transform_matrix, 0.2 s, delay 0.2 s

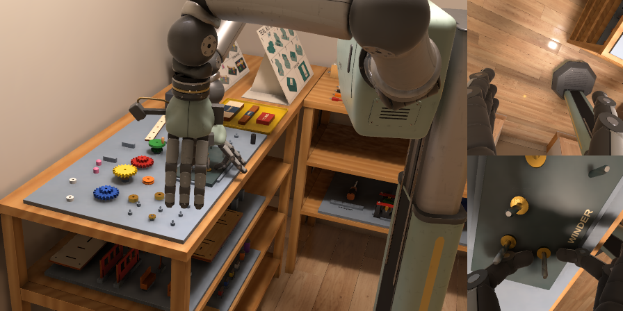R 431 -226 26, -3 0 -100, -99 -15 3, 27, tips 0 -24 129, 23 100 132, 0 22 131, -23 97 134. L 447 392 327, 0 0 -100, 0 -100 0, 126, tips 0 76 145, 23 -74 147, 0 -74 147, -23 -74 147. Base. Camera 387 1302 806, -1 -90 -43, -100 -1 6
right matrix: 0.147 -0.989 -0.032 0.431 -0.989 -0.148 0.002 -0.226 -0.007 0.031 -0.999 0.026; gripper: 0.027; thumb: 0.000 -0.024 0.129; index: 0.023 0.100 0.132; middle: 0.000 0.022 0.131; ring: -0.023 0.097 0.134
left matrix: 1.000 0.000 -0.002 0.447 0.000 -1.000 0.001 0.392 -0.002 -0.001 -1.000 0.327; gripper: 0.126; thumb: 0.000 0.076 0.145; index: 0.023 -0.074 0.147; middle: 0.000 -0.074 0.147; ring: -0.023 -0.074 0.147
base: 0.000 0.000 0.000

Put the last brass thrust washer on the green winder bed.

right matrix: 0.148 -0.989 -0.032 0.431 -0.989 -0.148 0.002 -0.226 -0.007 0.031 -0.999 0.037; gripper: 0.028; index: 0.023 0.102 0.130; ring: -0.023 0.099 0.132
